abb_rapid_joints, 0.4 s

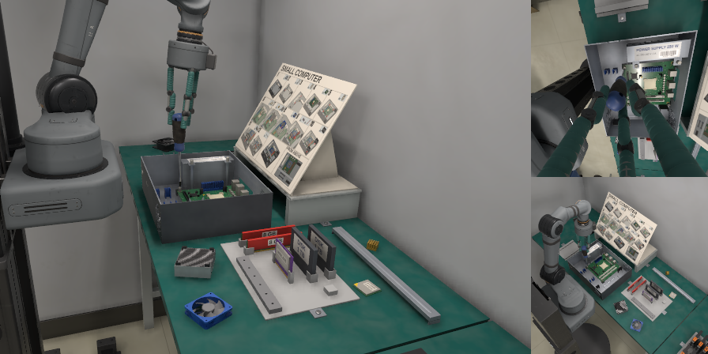R joints -87 72 10 104 -25 87 44, 333 228 213, -13 -3 -99, 80 58 -12, 36. Torso joints 718. Base. Camera 102 -894 491, 37 86 -35, 93 -37 5
MoveAbsJ [-87.1,72.0,10.4,104.1,-25.2,86.9,43.9], vmax, fine, tool0;
g_MoveTo 35.8;
Set_torso [717.8];
Set_base [0.0,0.0,0.0];

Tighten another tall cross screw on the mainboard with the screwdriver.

MoveAbsJ [-85.6,63.5,6.1,109.8,-29.1,82.0,-1.0], vmax, fine, tool0;
g_MoveTo 0.2;
Set_base [0.0,-0.1,0.0];
